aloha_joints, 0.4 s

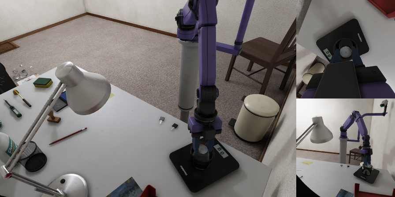R joints -12 -27 57 87 3 24 -11, 503 336 113, 15 15 -98, 73 -68 0, 37. Camera 876 444 674, -55 -51 -67, -64 77 -6
[-0.216, -0.463, 0.993, 1.522, 0.061, 0.417, -0.193, 0.39]

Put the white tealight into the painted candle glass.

[-0.223, -0.456, 1.061, 1.487, 0.067, 0.382, -0.198, 0.37]
